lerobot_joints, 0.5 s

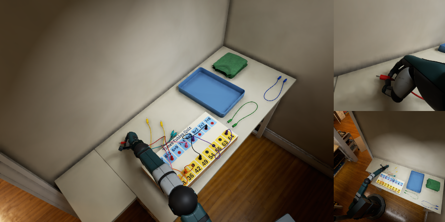R joints 83 59 61 7 51, 191 -807 36, 51 -35 -78, -53 -85 3, 1, tips 18 35 106, 18 57 107, 7 44 63. Torso joints 486. Base. Camera 185 -127 1098, -23 -57 -79, -88 46 -8
{"j1.pos": 83.3, "j2.pos": 59.1, "j3.pos": 60.8, "j4.pos": 7.2, "j5.pos": 51.3, "grip.pos": 1, "thumb_x.pos": 18.1, "thumb_y.pos": 34.9, "thumb_z.pos": 106.3, "index_x.pos": 18.5, "index_y.pos": 57.3, "index_z.pos": 107.2, "middle_x.pos": 6.8, "middle_y.pos": 44.2, "middle_z.pos": 63.2, "t1.pos": 485.8, "forward.pos": 0.0, "left.pos": 0.0, "turn_left.pos": 0.0}

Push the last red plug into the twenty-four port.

{"j1.pos": 80.3, "j2.pos": 40.2, "j3.pos": 87.7, "j4.pos": -3.2, "j5.pos": 26.1, "grip.pos": 0, "thumb_x.pos": 19.2, "thumb_y.pos": 46.9, "thumb_z.pos": 99.3, "index_x.pos": 20.5, "index_y.pos": 46.3, "index_z.pos": 101.2, "middle_x.pos": 6.8, "middle_y.pos": 45.2, "middle_z.pos": 62.2, "t1.pos": 485.7, "forward.pos": 0.1, "left.pos": 0.0, "turn_left.pos": 0.0}
